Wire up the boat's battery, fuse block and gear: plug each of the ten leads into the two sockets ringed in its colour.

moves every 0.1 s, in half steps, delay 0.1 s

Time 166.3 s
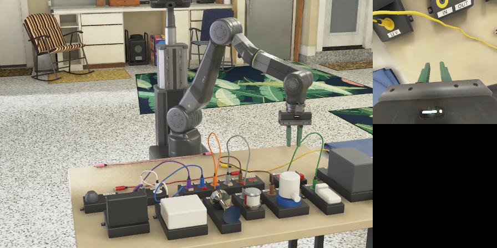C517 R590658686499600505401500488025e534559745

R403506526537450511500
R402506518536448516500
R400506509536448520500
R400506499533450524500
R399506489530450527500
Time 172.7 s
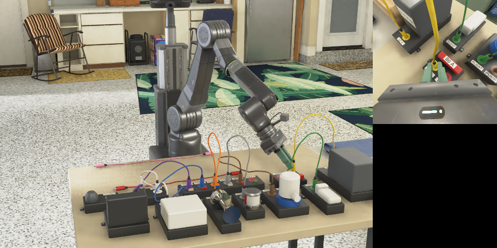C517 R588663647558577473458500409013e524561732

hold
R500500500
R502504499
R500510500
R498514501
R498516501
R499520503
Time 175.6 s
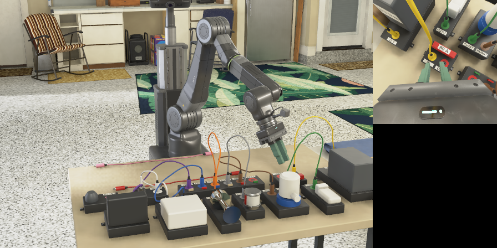C517 R580659651534589470432501426024e525558739

R461492515532558522500
R462496517533556519500
R462500517536554514500
R462500517536556509500
R461502515537556507500
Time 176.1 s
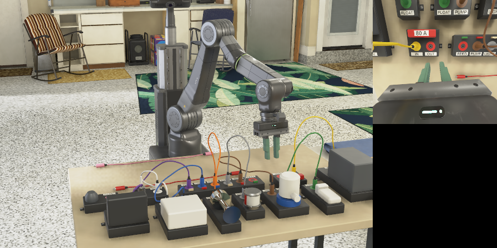C517 R569658655502600493403500477024e529562733

R464502517539554502500
R462504517540554497500
R462504517538554493500
R464504517537554490500
R464504517535554486500
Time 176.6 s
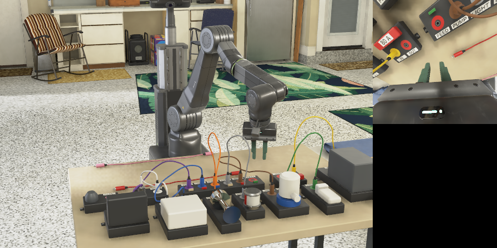C517 R560659659507597525403500524024e526565724

R464506517535554484500
R464506517532556479500
R465508514529556476500
R465508514526554473500
R467510515523552471500
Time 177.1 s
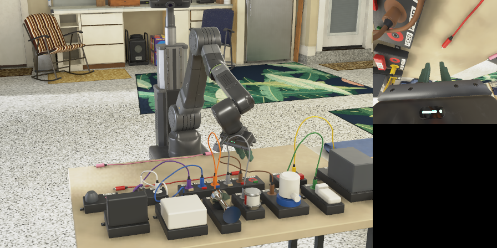C517 R550661663541581542429500570024e514565718

R469510514519550471500
R472514511515546473500
R480522508510534477500
R489528504505524485500
R496520501502512493500
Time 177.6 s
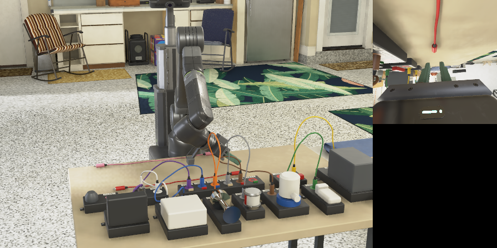C517 R542665666576559528466500594024e501565717

R499506503
R501500504500500500500
hold
hold
hold
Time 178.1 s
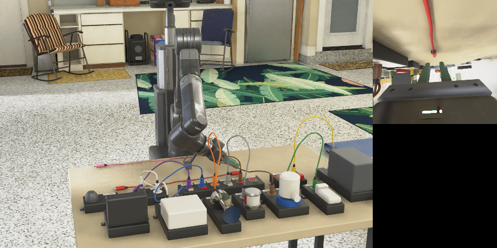C517 R542668666579556524471500596024e500565716

hold
hold
hold
R501500502
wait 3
R501516502
R501532502499500503500
R499534503
R499522503
R500512500
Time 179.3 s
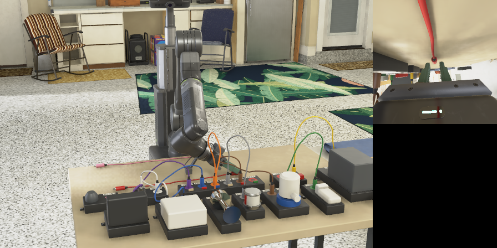C517 R542674666578557524471500596024e501568713

hold
hold
R499498503500500500476
hold
hold
R501498502
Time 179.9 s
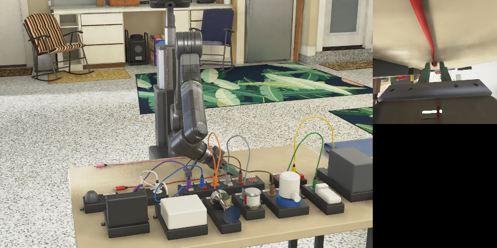C517 R542675666578557524471500596014e501568711

hold
hold
hold
hold
R501472504498496505500
R503446507496490510500
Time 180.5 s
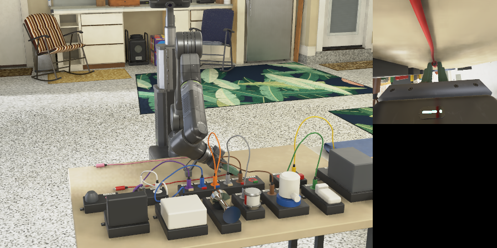C517 R542675666578558524471500596012e501568711

R512434519490478523500
R520434529485468534500
R528432538481462540500
R531432541476458542500
R538434537471458542500
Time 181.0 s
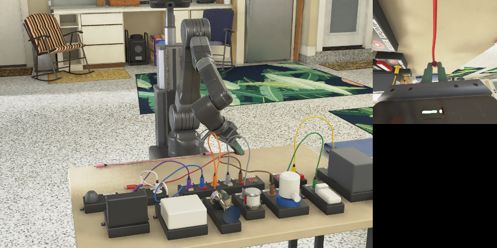C517 R547657673551580532446500584012e507558729

R547440522468458539500
R557452497466458535500
R564464470463458532500
R563478452459456527500
R558490440458456523500
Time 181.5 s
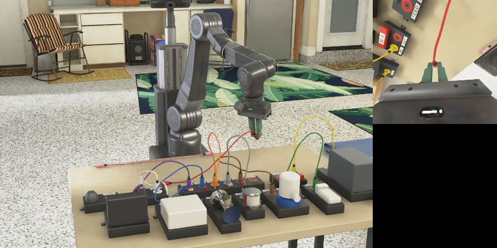C517 R562643672509599514417500556012e517555743

R553504434455458522500
R548516431452458519500
R538534433451456513500
R527550438450458509500
R516558448452460504500
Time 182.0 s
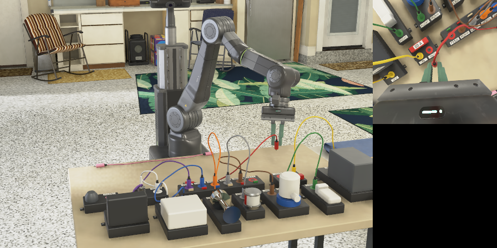C517 R575648654494595470402500517012e529558742

R506562461458464502500
R500558472468472500500
R498550479480482497500
R496532489490492497500
hold
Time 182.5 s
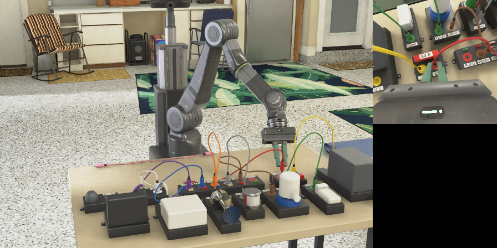C517 R578663645505582443400500491012e532561739

hold
hold
hold
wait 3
R496498501
hold
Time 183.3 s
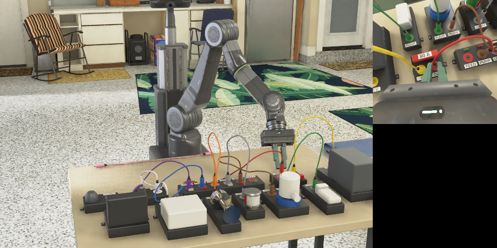C517 R578663644505582443400500491012e532561738

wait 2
R496500501
R496504501
R496510501
R498516501
R498518501
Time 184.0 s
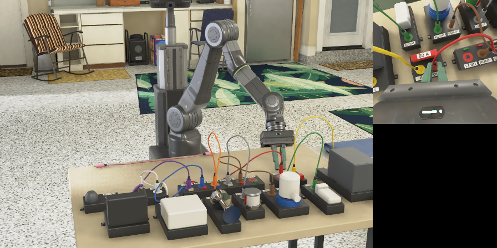C517 R577665644505582443400500491012e533561737

R499518503
R496522501
R496526501
R496522501503500501500
hold
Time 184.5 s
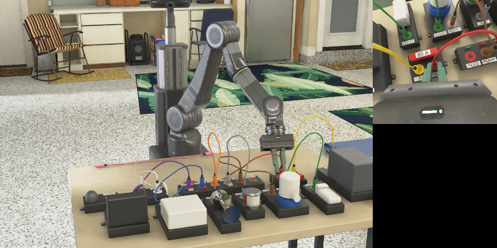C517 R577667644505581441400500491012e534562736

hold
R496508501
R496498501504500500512
R496496501
hold
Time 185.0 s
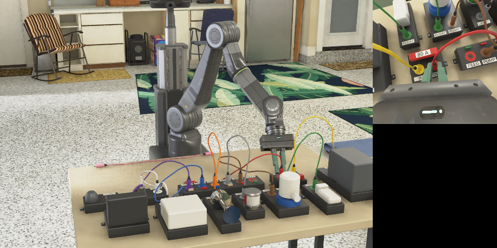C517 R577667644506581442400500491012e533562736

hold
R497496503
hold
hold
hold
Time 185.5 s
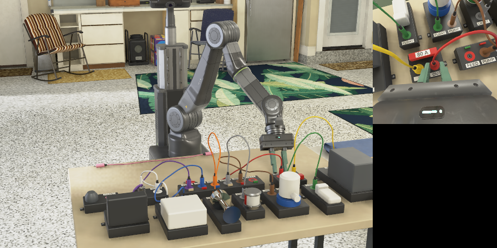C517 R577667645505582443400500491024e533562736

R498476516
R492454533503498501500
R473440545509490501500
R451442550516482502500
R434450545526472507500
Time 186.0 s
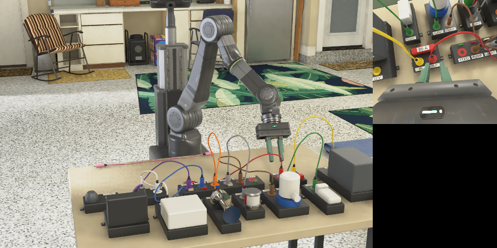C517 R573657652508584447401500486024e528557743

R426460542534464510500
R419468541537458511500
R413470541538456515500
R406472535537456518500
R403476528534456521500
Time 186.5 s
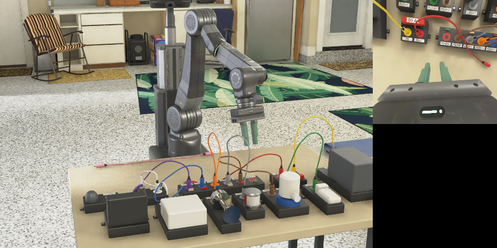C517 R552647663511597479413500451024e512551752

R399482512532456526500
R396488498531456529500
R398496482530456531500
R401504466527456535500
R408512453523456536500
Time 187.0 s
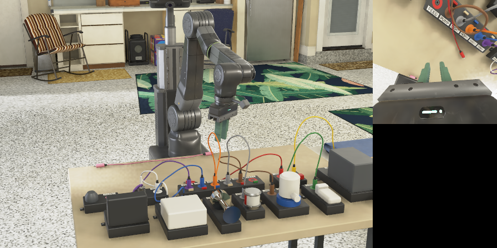C517 R525644663489599508441500419024e510553744

R413520444519456538500
R419532442515456539500
R426546443512456541500
R444562456507464534500
R464576474503474525500
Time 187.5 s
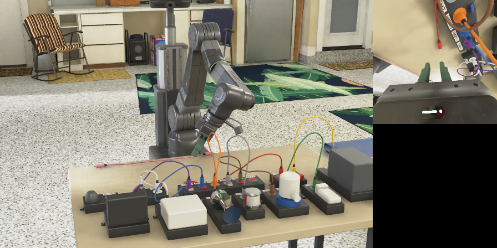C517 R503655648450586511480501402024e516564722

R480574487501486514500
R492562497
R498538501498498501500
hold
R500500500
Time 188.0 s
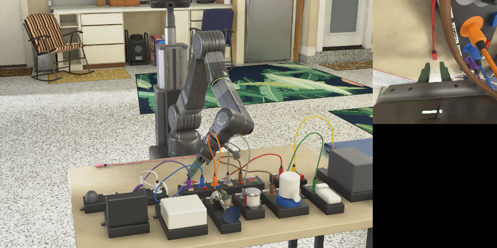C517 R500668646444582508487500401024e519568716

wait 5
R501500502
hold
hold
hold
R501516502501502502500
R501532502
R501534502
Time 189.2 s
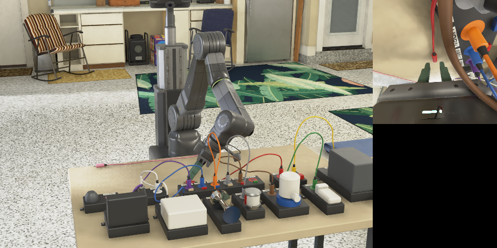C517 R501671646443582508486500401024e520569715

R499524503498500501500
R499512503
R501502502500500500500
hold
R498500501500500500476
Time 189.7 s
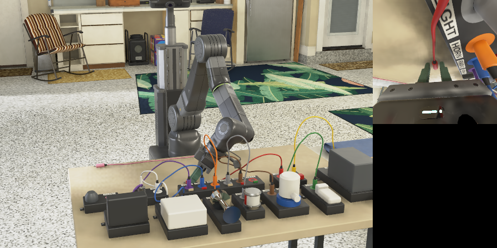C517 R501676646443582508486500401024e521571712

R498500501
hold
hold
hold
hold
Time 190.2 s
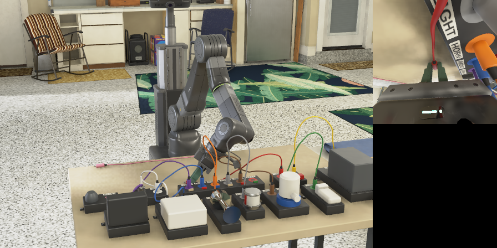C517 R501676646443582508486500401013e521571712

hold
hold
R501472504500502496500
R507446508497504488500
R524440523493512472500
R541446539492518458500
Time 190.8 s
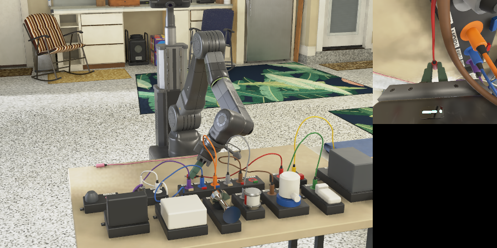C517 R502669647449586508484499401013e519568716

R556452549489520451500
R567458551485522446500
R580462533482524445500
R586462511480524445500
R587466487479524446500
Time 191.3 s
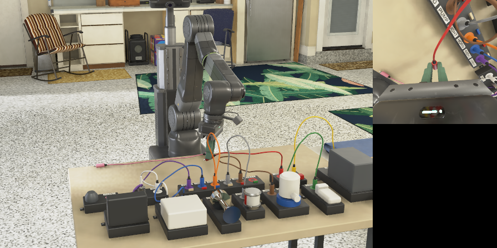C517 R520657657496600501463499407013e510556736

R586468466474524446500
R581472450470524447500
R577478444469524450500
R575488440467524451500
R571502442466522451500
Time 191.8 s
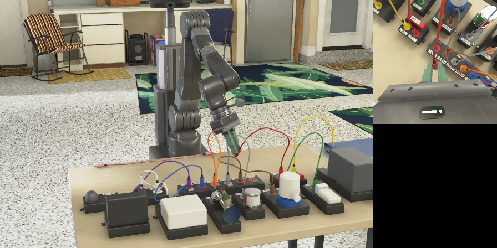C517 R543650646540587472443500418013e507553743

R551526456467520459500
R530546473470518467500
R514554486477514475500
R502554495485510484500
R498538501493506492500
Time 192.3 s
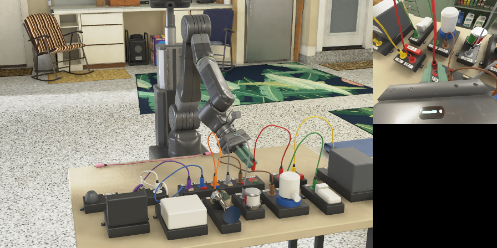C517 R553659637557560444430500428013e508556736

R496516501497502497500
hold
hold
hold
R501502502
R501506502
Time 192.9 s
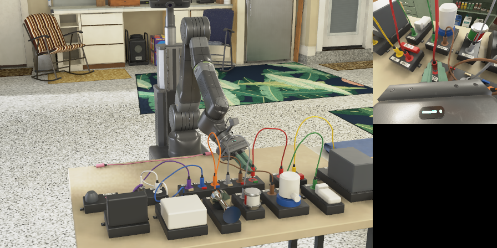C517 R553663637558557442429500429013e507557732

R501510502
R501512502
R499508503
hold
hold
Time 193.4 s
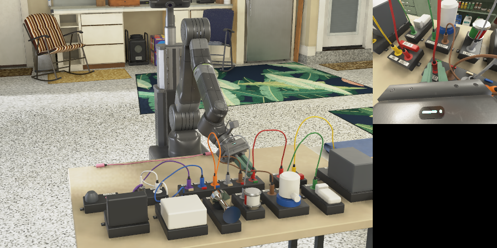C517 R553665637558557442429500429013e507558730

R501512502
R501520502
R501524502
R501526502
R501524502
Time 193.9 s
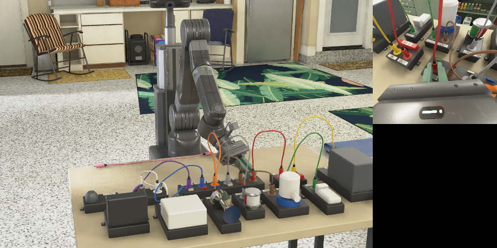C517 R553667637558556441429500429013e507559728

hold
hold
R501510502
R501500502506500504511
R501496502503500503500
